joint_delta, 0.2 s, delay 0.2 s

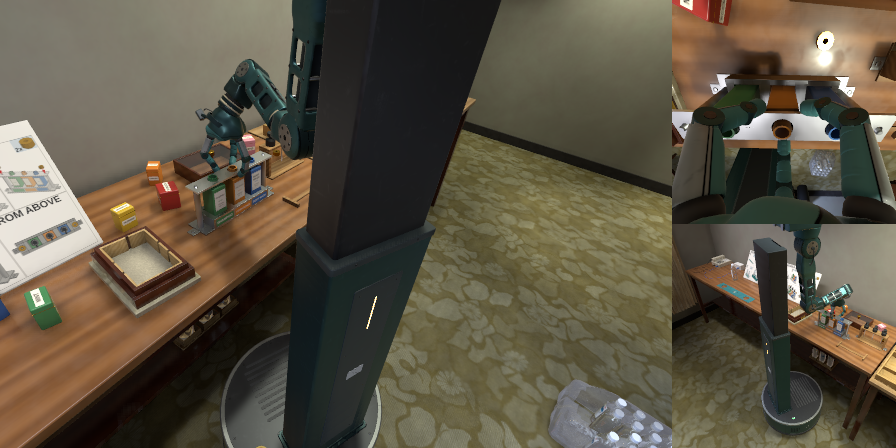R joints 1 -1 106 40 -99 104, 377 63 132, -2 0 -100, -11 -99 1, 52, tips 0 -33 152, 26 15 151, -35 20 153. Torso joints 837. Base. Camera -463 367 634, 61 -51 -61, -57 -82 12

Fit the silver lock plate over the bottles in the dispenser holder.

R500499479498517486485t500504499i493496498m513493497 B500500500
